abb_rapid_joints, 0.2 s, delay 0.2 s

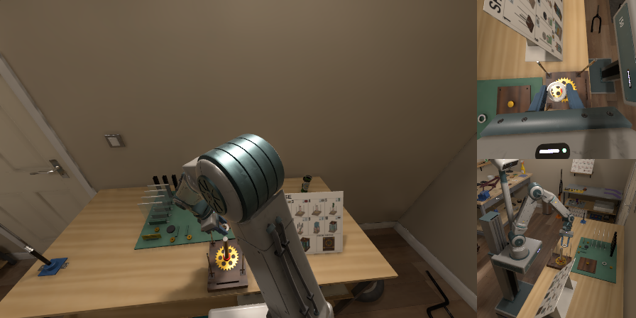R joints -48 22 -9 118 -24 60 -39, 396 167 231, 4 -49 -87, -100 -6 -1, 38. Torso joints 600. Base. Camera 11 142 811, 83 -7 -55, -9 -100 0
MoveAbsJ [-47.8,21.8,-9.3,118.4,-23.8,59.7,-38.9], vmax, fine, tool0;
g_MoveTo 38.0;
Set_torso [599.6];
Set_base [0.0,0.0,0.0];

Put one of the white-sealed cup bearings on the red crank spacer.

MoveAbsJ [-49.1,19.2,-8.7,120.8,-22.4,62.1,-36.1], vmax, fine, tool0;
g_MoveTo 28.0;
